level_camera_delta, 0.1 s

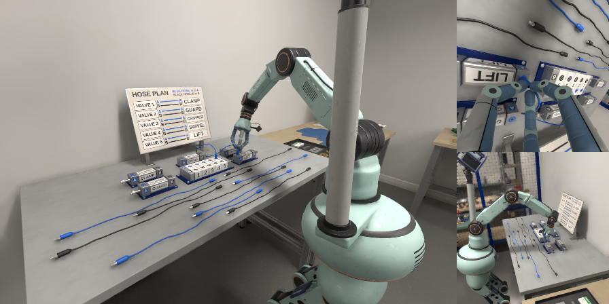R 56 383 1077, -25 89 -39, -81 -41 -41, 8, tips 0 -19 146, 9 -2 144, -8 -2 143. Base. Camera 1321, 1 36 93, 100 -3 0

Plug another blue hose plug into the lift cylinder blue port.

R507462511500500500528t500500500i514522502m483522505 B500500500
